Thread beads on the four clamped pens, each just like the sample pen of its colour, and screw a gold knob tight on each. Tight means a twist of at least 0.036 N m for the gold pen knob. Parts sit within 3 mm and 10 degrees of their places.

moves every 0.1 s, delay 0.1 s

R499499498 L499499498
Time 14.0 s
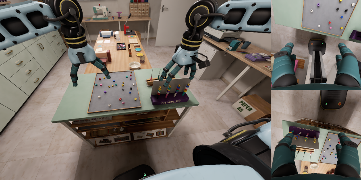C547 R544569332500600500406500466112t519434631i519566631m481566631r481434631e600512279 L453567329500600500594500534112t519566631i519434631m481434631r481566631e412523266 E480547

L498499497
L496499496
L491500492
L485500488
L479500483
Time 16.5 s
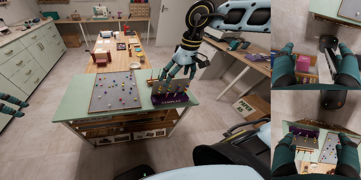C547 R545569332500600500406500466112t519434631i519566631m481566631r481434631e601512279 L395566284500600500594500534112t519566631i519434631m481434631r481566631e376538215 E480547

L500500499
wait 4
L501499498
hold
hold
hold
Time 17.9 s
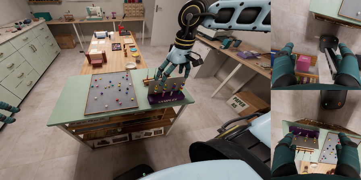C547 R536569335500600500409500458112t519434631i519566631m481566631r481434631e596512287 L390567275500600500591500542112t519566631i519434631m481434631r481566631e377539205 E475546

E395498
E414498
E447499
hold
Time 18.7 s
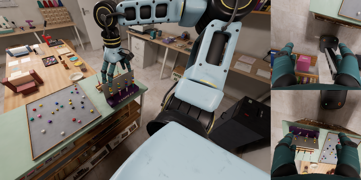C546 R479570339500600500442500419112t519434631i519566631m481566631r481434631e555512327 L382567215500600500558500581112t519566631i519434631m481434631r481566631e405539148 E446546

hold
B500500501
B503498509
B508494522
B514490536
B519486549
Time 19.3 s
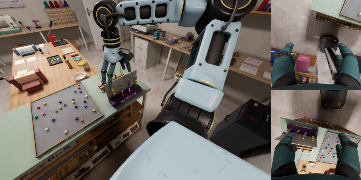C546 R479569340500600500442500419112t519434631i519566631m481566631r481434631e556512327 L381567215500600500558500581112t519566631i519434631m481434631r481566631e404539149 E446546

B523484559
B525482567
B527481571
B528481573
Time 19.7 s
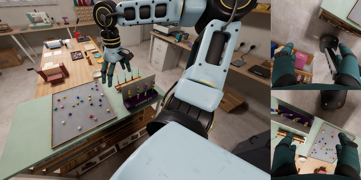C546 R479570339500600500442500419112t519434631i519566631m481566631r481434631e558512324 L381567215500600500558500581112t519566631i519434631m481434631r481566631e403539149 E446546

B527482571
B525483566
B522485557
B518487547
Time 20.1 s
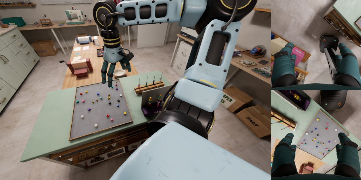C546 R479570339500600500442500419112t519434631i519566631m481566631r481434631e558512325 L382567215500600500558500581112t519566631i519434631m481434631r481566631e404539148 E446546

B512490534
B507494520
hold
hold
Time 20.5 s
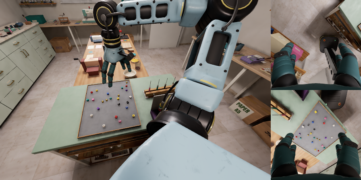C546 R479570339500600500442500419112t519434631i519566631m481566631r481434631e556512326 L382567215500600500558500581112t519566631i519434631m481434631r481566631e405539147 E446546

hold
hold
hold
hold
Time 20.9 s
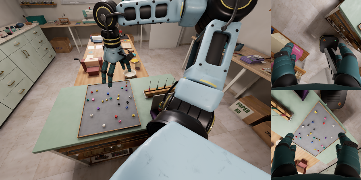C546 R479569339500600500442500419112t519434631i519566631m481566631r481434631e555512328 L382567215500600500558500581112t519566631i519434631m481434631r481566631e405539148 E446546

hold
hold
R499501498500496500500t500503500i500497500m500497500r500503500
R496504498500490499500t500512500i500488500m500488500r500512500
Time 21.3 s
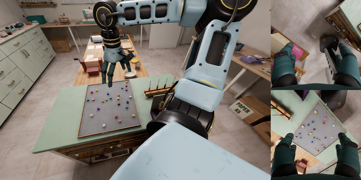C546 R479570339500600500442500419112t519434631i519566631m481566631r481434631e555512327 L382567215500600500558500581112t519566631i519434631m481434631r481566631e405539148 E446546

R491508498499481498500t500512500
R487510497499474497500t500511500i500489500m500489500r500511500
R483513496499467497500t500511499i500490499m500490499r500510499
R480515494499462497500t500511500i500489500m500489500r500511500
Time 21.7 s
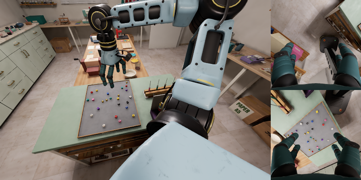C546 R475572339503600499463500407088t519449631i519553632m481553632r481447632e551512329 L382567215500600500558500581112t519566631i519434631m481434631r481566631e405539148 E446546

R479517494499459496500t500511500i500489500m500489500r500511500
R478517494500458496500t500512500i500488500m500488500r500512500
R479517494500458496500t500512500i500489500m500489500r500511500
R479517494501458497500t500512500i500489500m500489500r500511500e471505507
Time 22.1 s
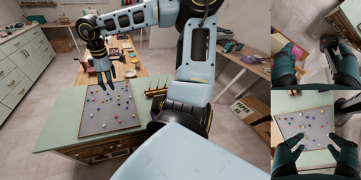C546 R468578337509600501511500401060t519464631i519539631m481539631r481461631e540511331 L382567215500600500558500581112t519566631i519434631m481434631r481566631e405539148 E446546

R479517493501458497500t500512500i500488500m500488500r500512500e473512511
R479517493502458497500t500505500i500488500m500488500r500512500e474514512
R479517494502458497500t500505500i500494500m500494500r500506500e475517512
R479517494503458498500i500494500m500494500r500506500e476514509
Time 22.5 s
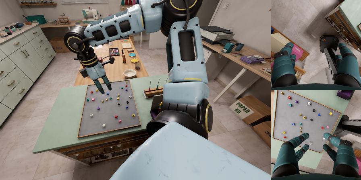C546 R460584335512599508559500419035t519475631i519526632m481526632r481474632e530513335 L382567215500600500558500581112t519566631i519434631m481434631r481566631e405539148 E446546

R479517494503458498500t500509498i500489497m500489497r500511497e478511505
R480517494504458498500t500501499i500498499m500498499r500502499
R480517494504458499500t500499500
R480517494504458500500i500503501m500503501r500497501
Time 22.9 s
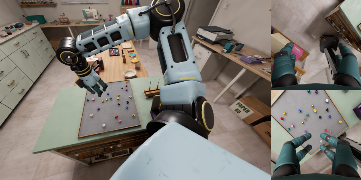C546 R452591333509598517591499459024t519480630i519520630m481520630r481480630e522517337 L382567215500600500558500581112t519566631i519434631m481434631r481566631e405539148 E446546

R480517494504458500500
R480517494504458501500e488508503
R480517494504458501500e491510504
R481517494504458502500
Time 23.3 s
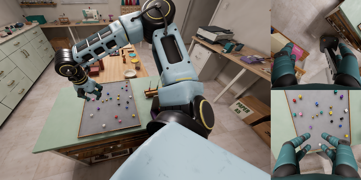C546 R445597331499597524600499509028t519478631i519522631m481522631r481478631e516519337 L382567215500600500558500581112t519566631i519434631m481434631r481566631e405539148 E446546

R481517495504458503500
R481517495504458503500
R480516495504458504500
R480516496504457504500
